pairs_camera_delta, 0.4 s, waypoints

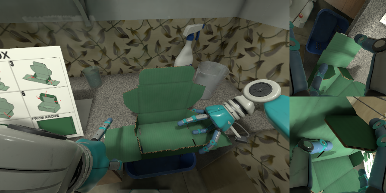R 167 120 386, -70 57 43, -71 -47 -52, 80, tips 0 -21 120, 71 0 121, 0 73 123, -76 0 121. L -113 157 271, -6 44 89, -99 -17 1, 68, tips 0 45 123, 93 0 112, 0 -36 123, -96 0 108. Base. Head 0 45. Camera 383, 0 -71 -71

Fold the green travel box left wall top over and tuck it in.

R: position x=+1 y=+5 z=+4 rotation rx=-0.6 ry=+0.1 rz=+0.3 grip=+21 thumb thumb_x=+0 thumb_y=-20 thumb_z=+4 index index_x=-7 index_y=+0 index_z=+2 middle middle_x=+0 middle_y=+0 middle_z=+0 ring ring_x=+1 ring_y=+0 ring_z=+0 | L: position x=-6 y=+2 z=+1 rotation rx=+1.0 ry=+3.2 rz=+8.9 grip=-21 thumb thumb_x=+0 thumb_y=-12 thumb_z=+0 index index_x=+4 index_y=+0 index_z=-3 middle middle_x=+0 middle_y=+9 middle_z=-1 ring ring_x=+1 ring_y=+0 ring_z=+1 | base forward=+0 left=+0 turn_left=+0.0
